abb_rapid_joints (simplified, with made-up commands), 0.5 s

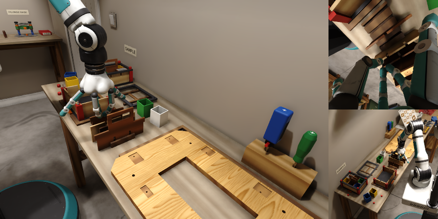R joints 56 34 110 0 35 43, 336 -415 118, 0 0 -100, -17 -99 0, 12, tips 0 -14 147, 111 -36 131, 8 11 146, -8 11 146, -112 -36 129. Torso joints 798. Base. Camera 19 -942 484, 68 53 -51, 64 -77 7
MoveAbsJ [56.5,34.0,110.4,0.5,35.5,43.1], v10, fine, tool0;
g_MoveTo 12.0;
Set_thumb [0.0,-13.9,146.8];
Set_index [111.0,-36.1,130.9];
Set_middle [8.4,11.3,146.3];
Set_ring [-8.4,11.3,146.5];
Set_little [-112.4,-36.5,129.4];
Set_torso [798.3];
Set_base [0.0,0.0,0.0];

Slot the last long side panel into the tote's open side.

MoveAbsJ [56.6,34.7,109.8,0.1,35.4,43.2], v10, fine, tool0;
Set_index [112.8,-36.6,129.2];
Set_middle [8.5,11.3,146.3];
Set_ring [-8.5,11.4,146.5];
Set_little [-112.5,-36.4,129.3];
Set_base [0.0,-0.2,0.0];
